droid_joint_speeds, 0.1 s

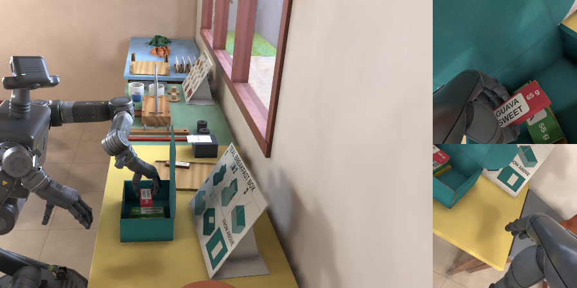R joints -25 66 87 138 95 -104 24, 274 -415 194, 0 0 -100, 100 0 0, 96, tips 15 -12 123, 21 106 124, 4 106 125, -13 107 122, -28 104 102. L joints 105 1 -91 95 58 -93 94, 491 -112 93, 0 1 -100, -100 -1 0, 37, tips 16 -20 124, 22 -72 126, 4 -71 125, -12 -71 121, -28 -68 110. Torso joints 172. Base. Camera 504 -1443 925, 15 89 -42, 99 -14 7

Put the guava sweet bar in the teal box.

[0.00, 0.00, 0.00, 0.00, 0.00, 0.00, 0.00, 0.00, 0.000, 0.000, 0.000, 0.000, 0.000, 0.000, 0.000, 0.000, 0.000, 0.000, 0.000, 0.000, 0.000, 0.000, 0.000, -0.06, -0.07, -0.04, -0.11, -0.06, 0.05, -0.01, 0.77, 0.000, 0.000, 0.000, 0.000, 0.000, 0.000, 0.000, 0.000, 0.000, 0.000, 0.000, 0.000, 0.000, 0.000, 0.000, 0.000, 0.000, 0.000, 0.00]
